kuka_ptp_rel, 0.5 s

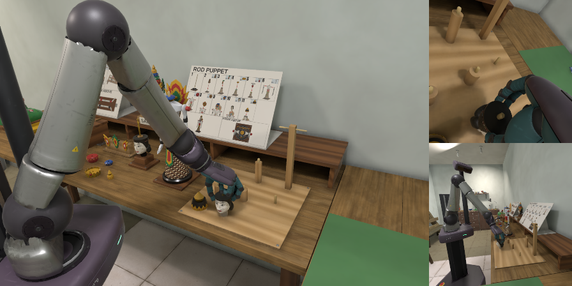R joints -32 28 24 120 -89 32 120, 383 325 70, -1 5 -100, 98 17 0, 44, tips 15 17 124, 24 77 125, 6 76 125, -10 40 60, -21 40 55. Torso joints 586. Base. Camera 446 -422 592, -10 90 -42, 99 9 -4

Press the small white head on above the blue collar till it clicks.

PTP_REL {A1 2.24, A2 -5.29, A3 2.79, A4 -0.86, A5 11.15, A6 0.70, A7 -11.29}
GRIP(29.3)
SET_ring({ring_x -0.9, ring_y 1.6, ring_z -1.9})
SET_little({little_x -0.8, little_y 1.8, little_z -4.2})
